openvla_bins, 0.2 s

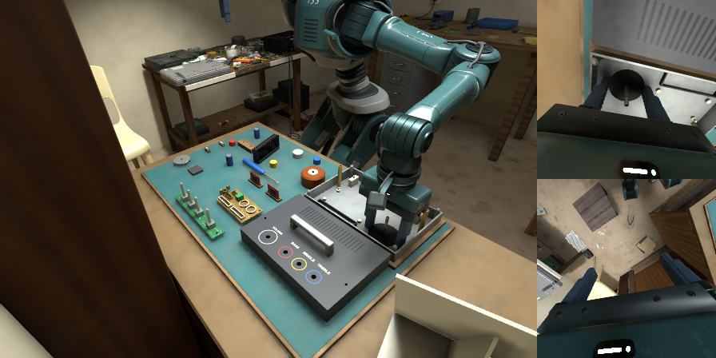R -156 -595 1137, 6 81 58, 24 55 -80, 110. L 227 101 608, 6 81 58, -62 -43 66, 58. Base. Camera 477, -6 -81 -58

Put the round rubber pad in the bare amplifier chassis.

128 128 128 128 128 128 255 128 128 128 128 128 128 170 128 128 128
